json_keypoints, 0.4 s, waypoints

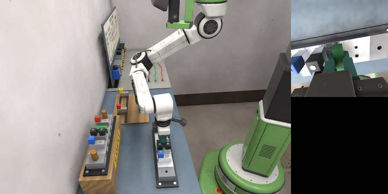R 408 409 922, 0 0 -100, 44 -90 0, 21. Base. Camera 212 954 1576, 37 -74 -56, -91 -42 -5
{"arm": {"points": [408.6, 408.7, 1041.9, 399.3, 427.0, 921.9, 417.4, 390.5, 921.9]}, "base": [0.0, 0.0, 0.000]}

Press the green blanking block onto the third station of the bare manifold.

{"arm": {"points": [408.6, 408.6, 1041.6, 396.1, 433.8, 921.6, 420.9, 383.8, 921.5]}, "base": [0.3, -0.1, 0.000]}
